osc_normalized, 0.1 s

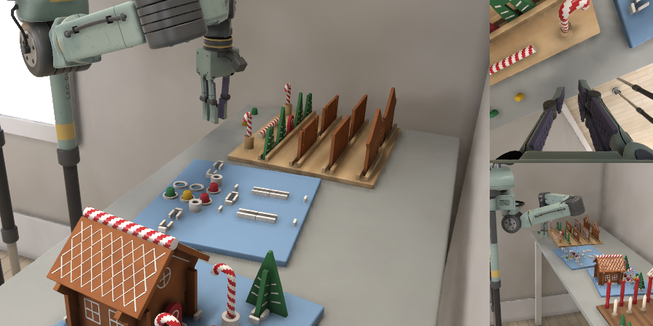R 465 231 69, 0 0 -100, -42 -91 0, 24. Base. Camera 971 -859 474, -34 85 -40, 92 38 3

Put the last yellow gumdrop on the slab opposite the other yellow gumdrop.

[0.000, 0.000, 0.000, 0.000, 0.000, 0.000, 0.61, -0.019, 0.111, 0.000]
